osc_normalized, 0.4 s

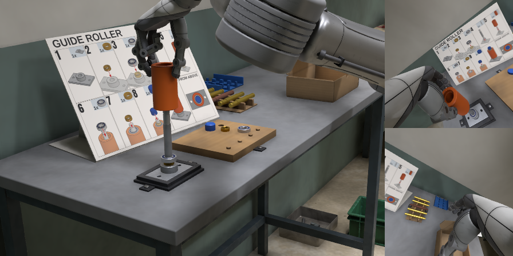R 609 -159 325, 0 0 -100, 98 -18 0, 104, tips 9 -10 133, 25 112 135, 7 113 135, -11 113 131. L 536 410 226, 0 0 -100, -98 -20 0, 41, tips 14 -23 134, 26 -80 135, 6 -80 135, -11 -46 61. Camera -243 1112 446, 67 -67 -31, -71 -70 -4

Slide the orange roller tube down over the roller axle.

[0.000, 0.000, 0.000, 0.000, 0.000, 0.000, -1.00, 0.000, 0.000, 0.000, 0.000, 0.000, 0.000, 0.000, 0.000, 0.000, 0.000, 0.000, 0.000, -0.004, 0.003, -0.204, 0.000, 0.000, 0.000, 0.50, 0.004, -0.010, -0.004, 0.000, 0.016, -0.003, -0.001, 0.016, -0.004, 0.000, 0.000, 0.000]
